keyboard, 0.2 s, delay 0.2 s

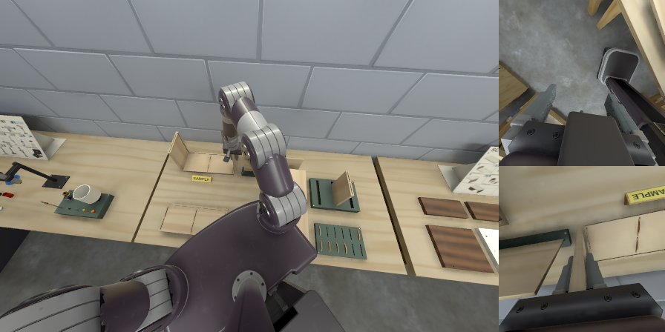R -83 791 511, 1 100 7, -100 0 9, 19. L -473 658 -194, 0 100 0, 82 0 57, 94. Base. Head -34 60. Camera 1737, 0 87 50, 100 0 0

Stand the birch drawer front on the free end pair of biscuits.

R> a12 s4 x19
